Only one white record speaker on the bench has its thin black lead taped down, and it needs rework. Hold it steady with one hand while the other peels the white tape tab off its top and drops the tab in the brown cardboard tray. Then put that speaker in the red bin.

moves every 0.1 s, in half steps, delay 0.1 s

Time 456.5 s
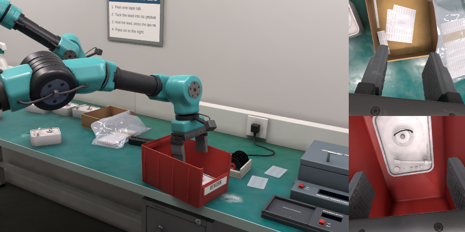C519 R517619513513598488432500427091 L422601641540587530560500420045

R499426503
R498446501
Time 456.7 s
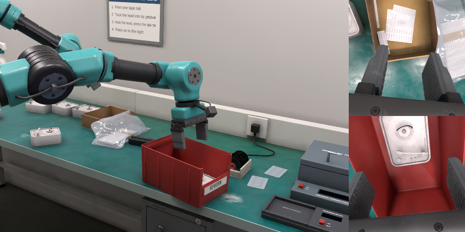C519 R517609513513598488432500427091 L422601641540587530560500420045

R499476498
hold
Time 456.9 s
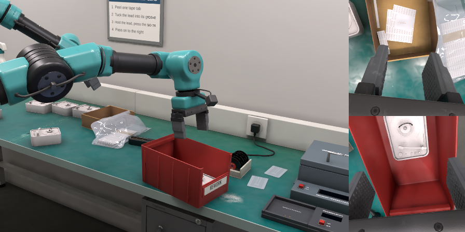C519 R517603513513598488432500427091 L422601641540587530560500420045

hold
hold
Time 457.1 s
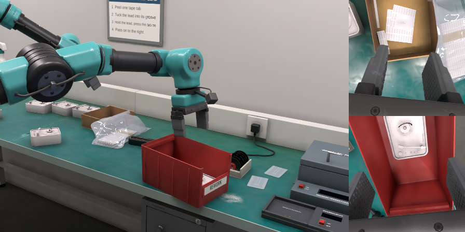C519 R517602513513598488432500427091 L422601641540587530560500420045

hold
hold
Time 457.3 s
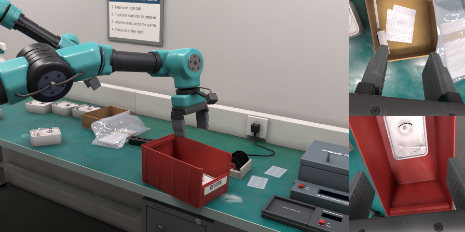C519 R517602513513598488432500427091 L422601641540587530560500420045

hold
hold
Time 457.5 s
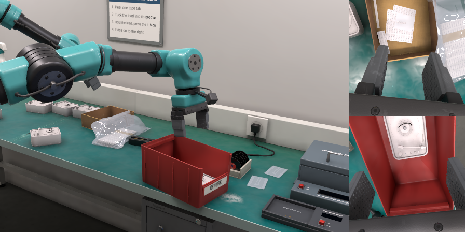C519 R517602513513598488432500427091 L422601641540587530560500420045

hold
hold
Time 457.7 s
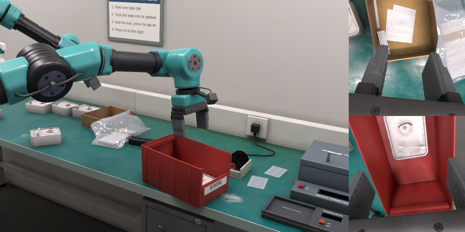C519 R517602513513598488432500427091 L422601641540587530560500420045

done
